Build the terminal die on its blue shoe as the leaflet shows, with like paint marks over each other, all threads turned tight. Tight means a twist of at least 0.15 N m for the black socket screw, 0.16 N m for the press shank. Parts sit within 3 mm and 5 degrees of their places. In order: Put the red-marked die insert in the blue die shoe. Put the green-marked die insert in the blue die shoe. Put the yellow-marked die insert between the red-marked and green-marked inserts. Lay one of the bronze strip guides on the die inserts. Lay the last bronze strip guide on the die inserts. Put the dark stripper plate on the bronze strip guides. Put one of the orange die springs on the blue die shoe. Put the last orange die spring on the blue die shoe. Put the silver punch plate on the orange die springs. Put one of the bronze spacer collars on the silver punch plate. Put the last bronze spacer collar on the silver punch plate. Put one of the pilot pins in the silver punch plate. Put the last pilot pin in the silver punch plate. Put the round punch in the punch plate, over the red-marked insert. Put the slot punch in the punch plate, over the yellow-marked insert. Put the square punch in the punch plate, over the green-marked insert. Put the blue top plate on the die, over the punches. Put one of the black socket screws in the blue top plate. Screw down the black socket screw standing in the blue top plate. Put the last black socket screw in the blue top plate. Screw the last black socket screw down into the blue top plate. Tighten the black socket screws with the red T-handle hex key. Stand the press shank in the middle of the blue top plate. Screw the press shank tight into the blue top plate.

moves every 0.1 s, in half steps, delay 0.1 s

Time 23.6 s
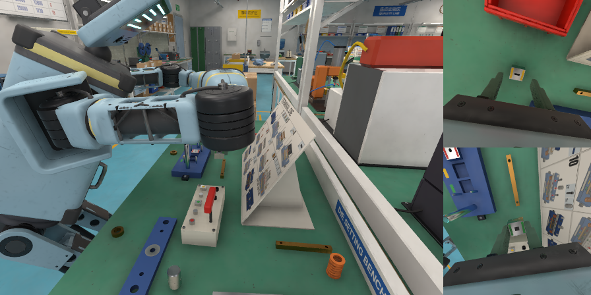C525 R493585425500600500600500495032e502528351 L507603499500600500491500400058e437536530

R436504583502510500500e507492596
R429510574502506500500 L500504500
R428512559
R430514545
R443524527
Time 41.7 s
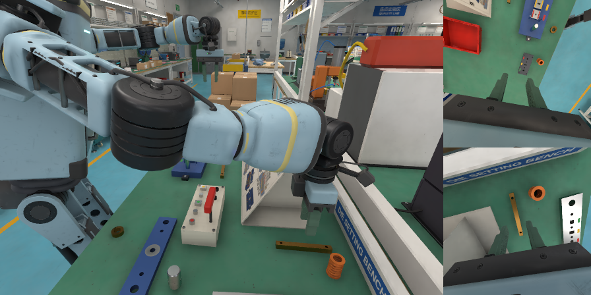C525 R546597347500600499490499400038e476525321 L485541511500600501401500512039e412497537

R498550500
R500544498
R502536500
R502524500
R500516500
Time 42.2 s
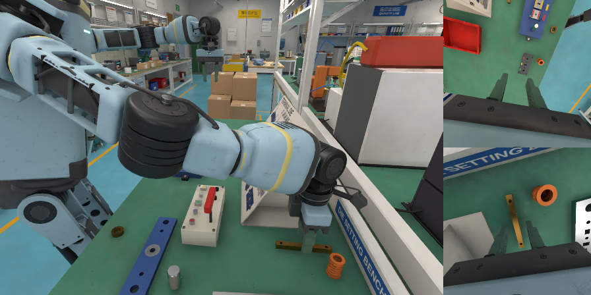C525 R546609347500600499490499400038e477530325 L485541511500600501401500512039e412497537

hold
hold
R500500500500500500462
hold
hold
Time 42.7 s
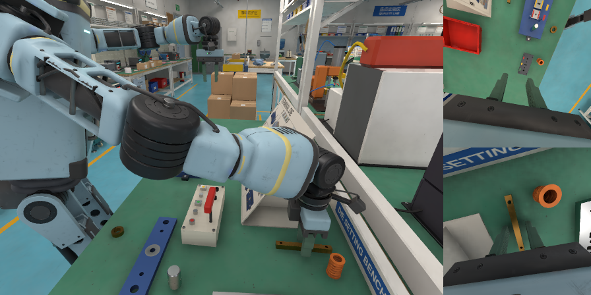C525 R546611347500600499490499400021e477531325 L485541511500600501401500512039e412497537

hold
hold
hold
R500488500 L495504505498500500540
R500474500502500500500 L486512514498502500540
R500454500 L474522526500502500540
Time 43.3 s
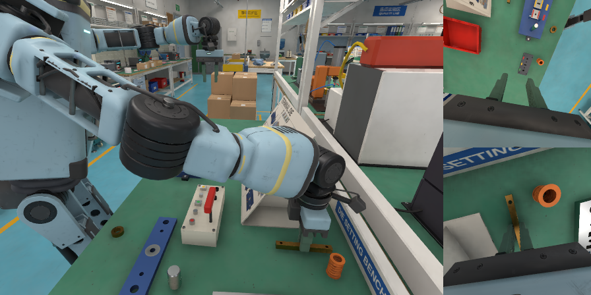C525 R546608347500600500490500400012e476529324 L483542512500600500401500512054e411498538

R498440500 L464532535500502500530
R494438497 L459538542500502500500
R486444496 L457540542500504500500
R467448491500498502500 L464538535
R447444487500494502500 L474530526
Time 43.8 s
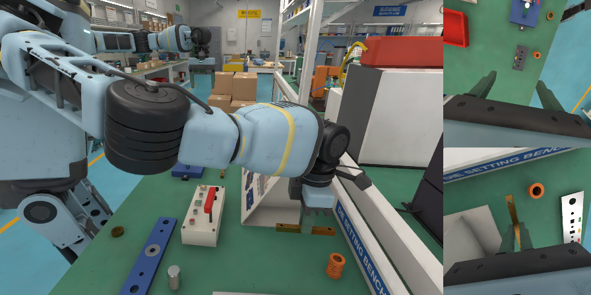C525 R544595347500600500490500400012e475524318 L474551522500600500401500515084e402502545

R429438489500484500500 L483524516
R422434496502472500500 L493516507
R419432509502466502500
R421432524500466502500
R425436539500466502500
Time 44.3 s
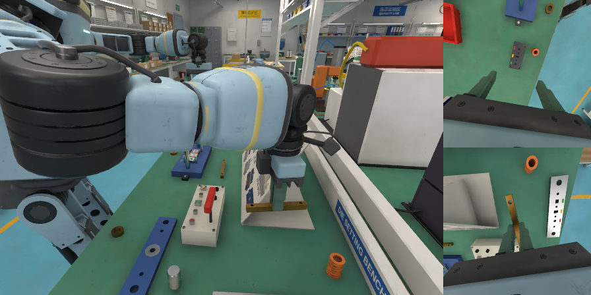C525 R524577346500600500511500401012e465515301 L471555524500600500401500515084e397504548

R427438549500464502500
R432442560500464502500
R436444569500466500500
R441450576502466500500
R444452582502466502500
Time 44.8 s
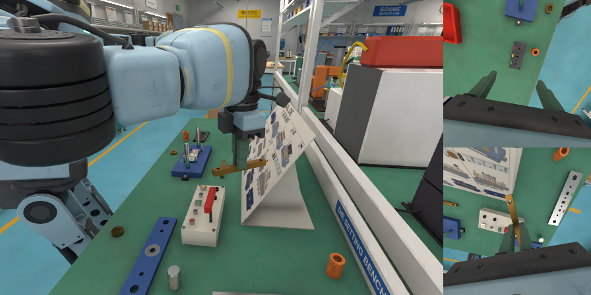C525 R505560363500600500545500411012e463510299 L471555524500600500401500515084e397504548

R450454585500466502500
R452458585500466500500e546504554
R453460590500466500500e549502563
R453460592500466500500e551502573
R457464590500466500500e550492577
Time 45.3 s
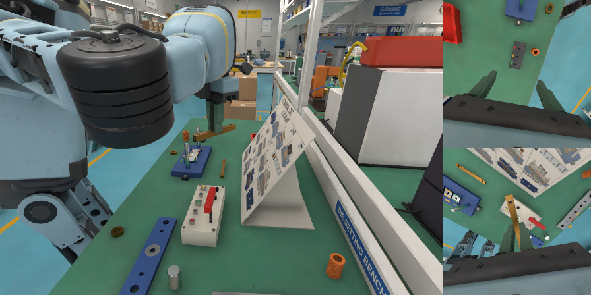C525 R493550385500600500569500427012e473512310 L471555524500600500401500515084e397504547

R459466593500466500500e548468579
R459466593500466500500e546456582
R461464593502466500500e539450587
R461470593502468502500e532462592
R462466595500468500500e525458597
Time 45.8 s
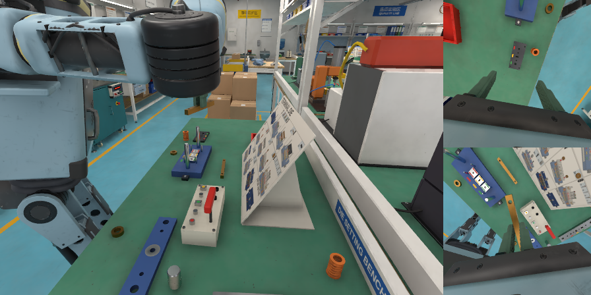C525 R482541410500600500588500453012e486504332 L471555524500600500401500515084e397504548

R462470595500466500500e518456600
R464472598500466500500e510464601
R464474598502466500500
R464472596502468498500e494464598
R468478588500480500500e490456589
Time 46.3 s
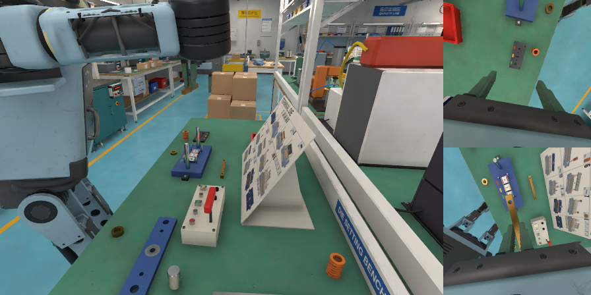C525 R472533436499600500598501483012e490494360 L471555525500600500401500515084e397504547

R471478582e485466583
R475484569e485482568
R481490554502500498500
R488498535
R493498519
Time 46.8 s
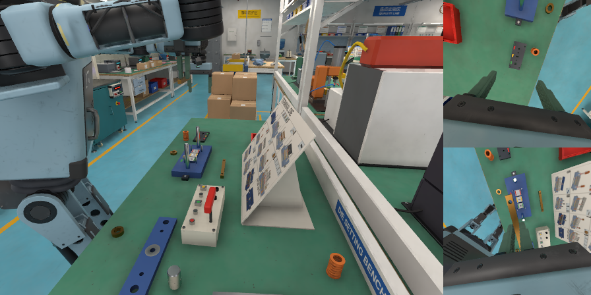C525 R465529455500600500599500488012e486487381 L471555525500600500401500515084e397504548

R497498508
hold
hold
R500502500 L500504500
R502512502500500502500e506516503 L498516500500502502500e502516502
R502528502499500504500e517536509 L498532500e507538509
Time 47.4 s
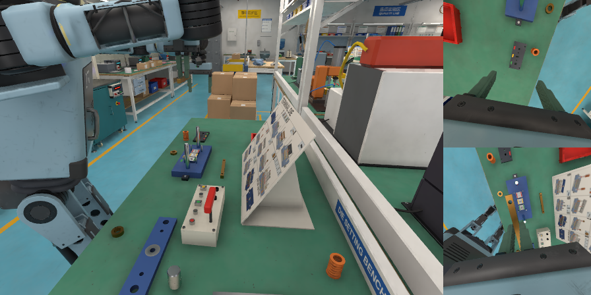C525 R465529457500600500599500488012e485486384 L471555524500600500401500515084e397504548

R502544500497500504500e526556512 L498548500499500504500e510560516
R502550498498500502500e530566513 L500552502e509570518
R500550500e526566512 L502550500e507570517
R498546500e522562512 L500546500e506566515
R498540500e518554511 L500540500e506560513
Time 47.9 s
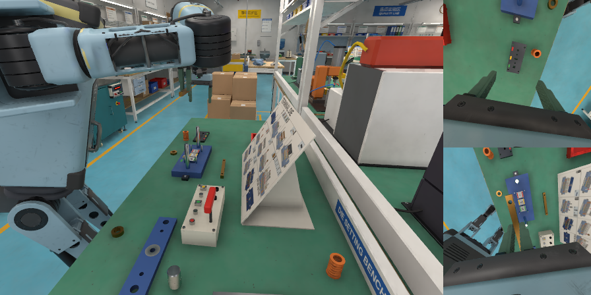C525 R465542457497600499599503488012e492501386 L471568524498600499401498515084e399520551

R498534500e517550511 L500534500e506554511
R498534500e515550510 L500534500e507554509
R498534500e513550508 L500536500e505554509
R498534500e511546508 L502532500e505552507
R500536500500500498500e509548508 L500534500500500498500e503552507
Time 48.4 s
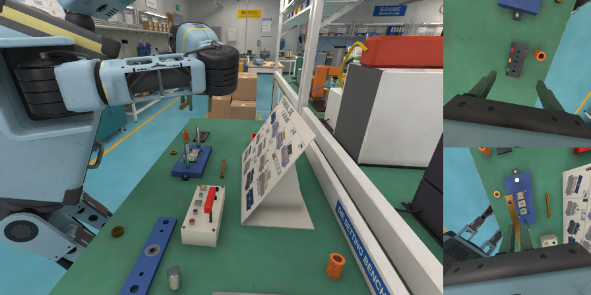C525 R465554457498600499599502488012e497519390 L471580524498600499401498515084e401538554

R500536500e509548508 L500536500e503552507
R500534500e509546506 L500536500e503552505
R500534498e507544505 L500534500e506552503
R500528500500500498500e507542507 L502528500500500498500e506550503
R498516500e503530507 L502516500e506538501
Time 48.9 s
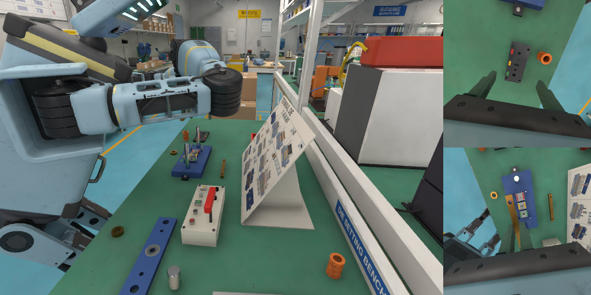C525 R465563457499600499599501488012e499531392 L471590525499600499401499515084e402552556

R498504500 L500504500
hold
hold
R500502500502500500500
hold
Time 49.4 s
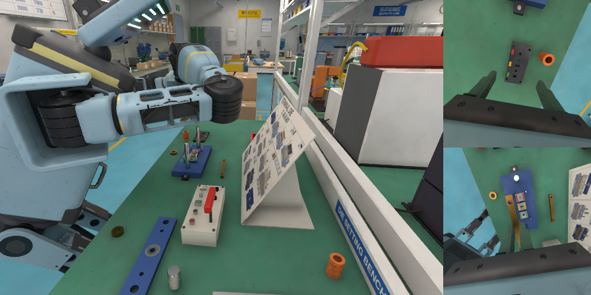C525 R465564457500600500599500488012e499533392 L471590525500600500401500515084e402554556

R500504500 L500504500
R500514500e500498498 L498512500502500500500
R500532500e503498492 L498524502e495496503
R500556500e504496488 L498542502e491496505
R498576502e504500486 L497552504
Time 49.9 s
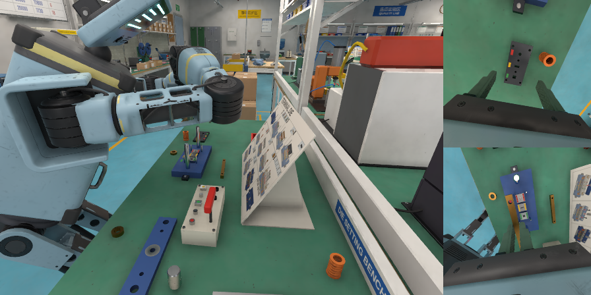C525 R465570457500600500599500488012e499532390 L471594525500600500401500515084e401554556

R498586502e503520492 L497550504
R500584502 L498542502
R500572502 L498530502
R498554502 L500518500
R498536500
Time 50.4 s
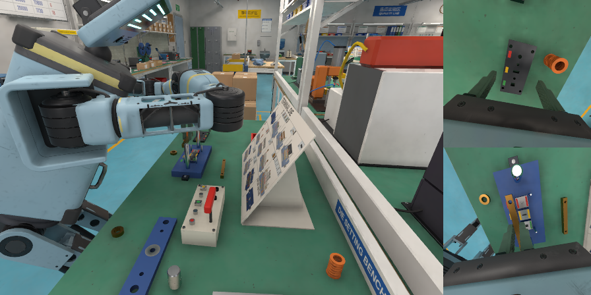C525 R464589457500600500599500488012e500539389 L470605525500600500401500515084e400557556

R500520500
R500508500
hold
hold
hold
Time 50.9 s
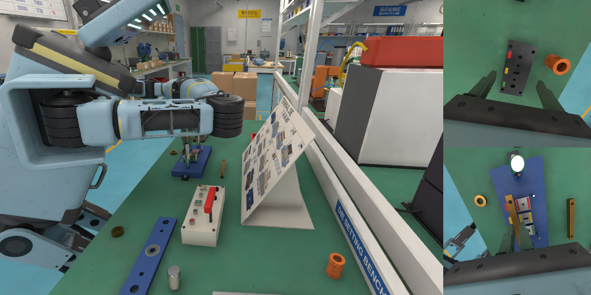C525 R464595457500600500599500488012e500542389 L470605525500600500401500515084e400558556

hold
R500504498
R499508496
R499512496
R500514498500500498500
R500518500
R500520500
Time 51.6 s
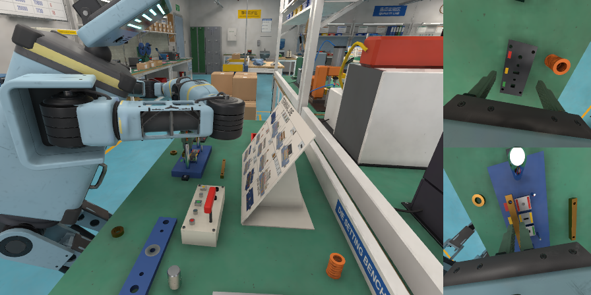C525 R464598457500600501599500488012e500544389 L470605525500600500401500515084e400558556

R500526500
R500526500
R500520500
R500512500
hold
